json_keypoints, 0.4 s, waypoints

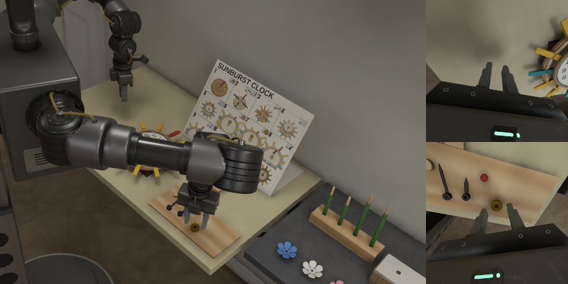R 410 -278 42, 0 0 -100, 72 -69 0, 42. L 391 321 98, 0 0 -100, -11 -99 0, 22. Base. Camera -76 -1122 1138, 40 66 -63, 89 -44 10
{"right": {"points": [410.4, -278.3, 162.3, 387.9, -256.8, 42.3, 432.6, -299.8, 42.2]}, "left": {"points": [391.6, 321.1, 217.7, 389.0, 299.9, 97.7, 393.6, 342.1, 97.6]}, "base": [0.0, 0.0, 0.000]}

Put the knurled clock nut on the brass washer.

{"right": {"points": [410.9, -278.0, 146.0, 392.8, -252.3, 26.2, 429.1, -302.6, 25.9]}, "left": {"points": [391.9, 321.1, 217.7, 389.1, 299.7, 97.8, 393.8, 341.9, 97.7]}}
